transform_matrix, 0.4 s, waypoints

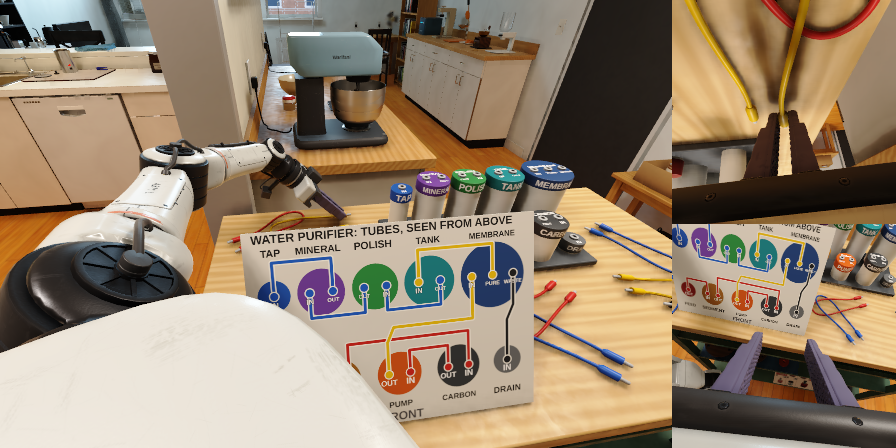R 367 -23 283, 24 68 -69, 94 -33 0, 56. L 498 693 29, 64 -17 -75, 26 96 0, 12. Base. Head 59 36. Camera 115 75 519, 42 69 -59, 86 -52 0
right matrix: 0.225 0.944 0.239 0.367 0.652 -0.329 0.683 -0.023 0.724 0.002 -0.690 0.283; gripper: 0.056
left matrix: -0.719 0.263 0.643 0.498 0.197 0.965 -0.175 0.693 -0.666 0.001 -0.746 0.029; gripper: 0.012
base: 0.000 0.000 0.000
head: 1.029 0.628

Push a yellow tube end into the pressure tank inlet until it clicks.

right matrix: 0.225 0.945 0.239 0.367 0.652 -0.328 0.684 -0.023 0.724 0.002 -0.690 0.283
left matrix: -0.726 0.566 0.391 0.471 0.499 0.825 -0.266 0.656 -0.473 0.002 -0.881 0.172; gripper: 0.000
